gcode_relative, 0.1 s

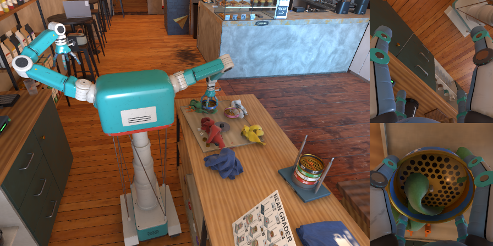R 285 -589 57, 0 0 -100, -80 60 0, 113, tips 0 -63 124, 63 0 124, 0 63 124, -63 0 124. L 333 373 462, 0 0 -100, 0 -100 0, 126, tips 0 73 123, 73 0 123, 0 -73 123, -73 0 123. Base. Camera -1260 82 1073, 77 -24 -59, -28 -96 2

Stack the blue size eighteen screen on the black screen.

T1 G91 G1 X6.4 Y-7.5 Z19.0 A0.0 B0.0 C0.0 S98.2
